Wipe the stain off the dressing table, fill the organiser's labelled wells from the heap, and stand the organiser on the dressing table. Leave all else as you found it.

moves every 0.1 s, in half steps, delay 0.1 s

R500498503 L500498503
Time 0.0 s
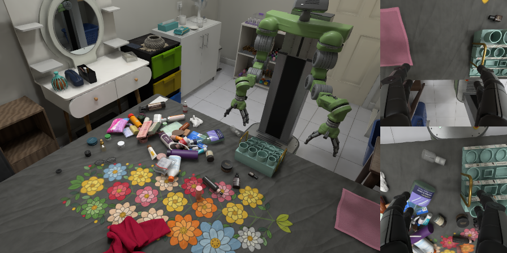C537 R584733579500600500577500437126t518426647i518574647m482574647r482426647e619688646 L685717497500600500423500563126t518574647i518426647m482426647r482574647e701675570

R500494503 L500494503
R500484503e498484499 L500482503e498484499
R500468500e498470499 L500466503e498470499
R500454500e498458499 L500452500e500456497
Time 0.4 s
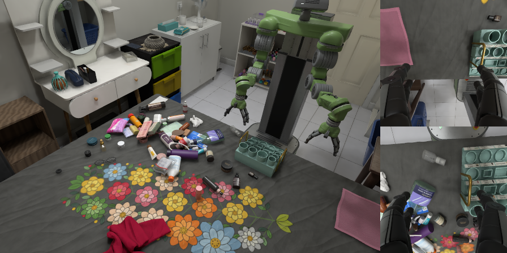C537 R584730579500600500577500437126t518426647i518574647m482574647r482426647e619685646 L685714497500600500423500563126t518574647i518426647m482426647r482574647e701672570

R500446503e498452499 L500446503e500450497
R500448503e498452499 L500448503e498450499
R500452503e498454499 L500450503e498454499
R500458503e498456499 L499456502e498456499
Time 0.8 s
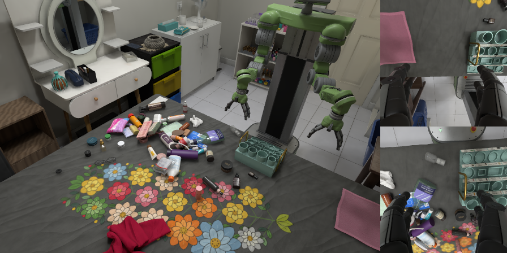C537 R585721579500600500577500437126t518426647i518574647m482574647r482426647e619677645 L685704497500600500423500563126t518574647i518426647m482426647r482574647e701664570

R499454502e498454499 L499452502e498454499
R500452503e498454499 L500452503e498454499
R500454503e498456499 L502454501e498456499
R500460503e500458500 L500458503e500460500
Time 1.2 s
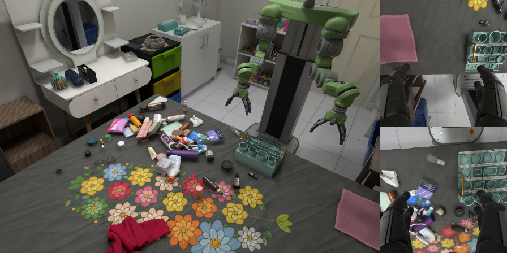C537 R584711579500600500577500437126t518426647i518574647m482574647r482426647e619668645 L685695497500600500423500563126t518574647i518426647m482426647r482574647e701655570

R500468503e500464500 L500468503e500466500
R502482501e500478500 L500482503e500480500
hold
hold
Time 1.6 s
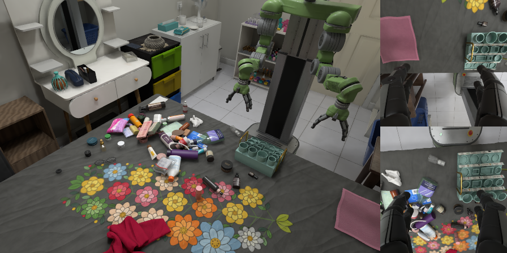C537 R585706579500600500577500437126t518426647i518574647m482574647r482426647e619660646 L685689497500600500423500563126t518574647i518426647m482426647r482574647e701648570

R499498502
hold
hold
R497494497499508502500 L508498491500506500500
R492488491496516502500 L519498477500514500500
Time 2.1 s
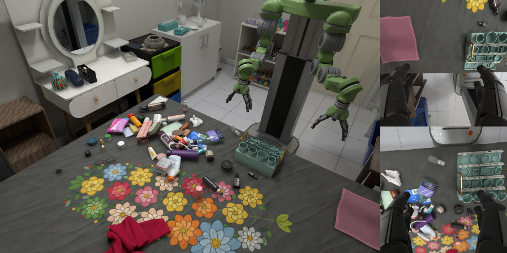C537 R584706579500600500576500435126t518426647i518574647m482574647r482426647e619660645 L685689496500600500424500565126t518574647i518426647m482426647r482574647e701648569

R487478478493530505500 L525500458500528500500
R482470469491544508500 L526502444501544498500
R478466464488554508500e494500485 L513500443501558498500e498490443
R474462463486558507500 L498500452501564498500
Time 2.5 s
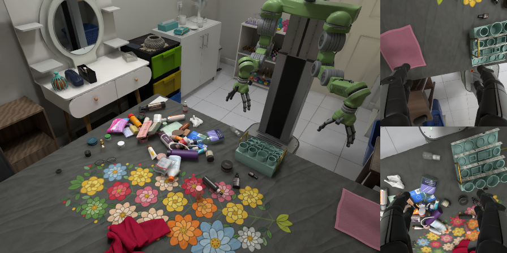C537 R581701573495600496559499419126t518426647i518574647m482574647r482426647e618661643 L690690487501600501441499580126t518574647i518426647m482426647r482574647e701647562

R474458463485558506500 L484498463501564498500
R475454464485558506500 L475496471501564498500
R478454464483558504500 L467494477501566498500
R478454464482558503500 L462492484501566498500
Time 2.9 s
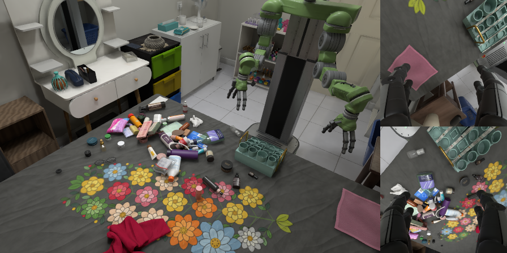C537 R575693565488599489520492402126t518426647i518574647m482574647r482426647e615660637 L686690479503600503483498599126t518574647i518426647m482426647r482574647e699645552

R477450465480560502500 L457490485503564500500
R478450466479558501500 L455490488503564500500
R478448466479558501500 L452490492503564500500
R480448468477558499500 L449488496504566501500
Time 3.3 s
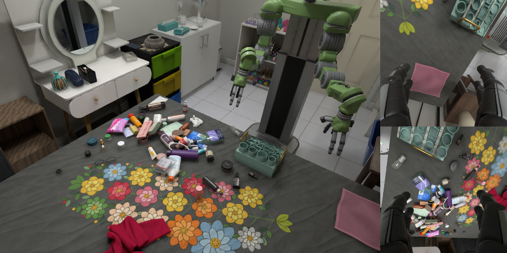C537 R571683557481597482478478405126t518426647i518574647m482574647r482426647e613658630 L677689476505600503530495595126t518574647i518426647m482426647r482574647e694644547

R480446471476554498500 L449484499504564501500
R483450473476550498500 L446484502504564501500e471474488
R488458480481542497500e494494485 L445484504504564501500e466474490
R490468487486530498500 L445482506506564499500
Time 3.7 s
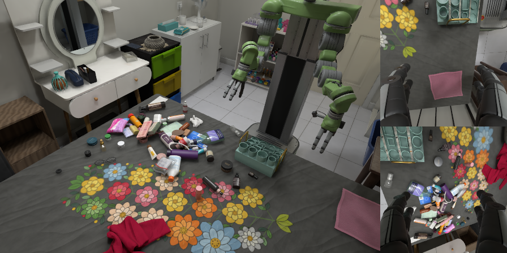C537 R567672550474593476444465425126t518426647i518574647m482574647r482426647e610656624 L666686475506600505570492571126t518574647i518426647m482426647r482574647e688640544

R495480493493518499500 L443482509506564499500
L441478511504564501500
L442478514506564502500e464470496
R499500504 L441476518507566501500e461466496
